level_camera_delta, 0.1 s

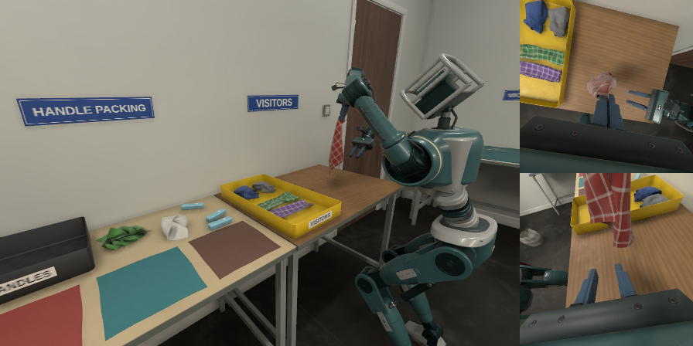R 527 315 1285, -63 61 -48, -61 0 79, 32. L 419 103 1229, -16 97 20, 80 1 60, 2. Base. Camera 1287, -1 30 95, 100 2 0

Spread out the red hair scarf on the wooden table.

L500500500500500500498 B500500500
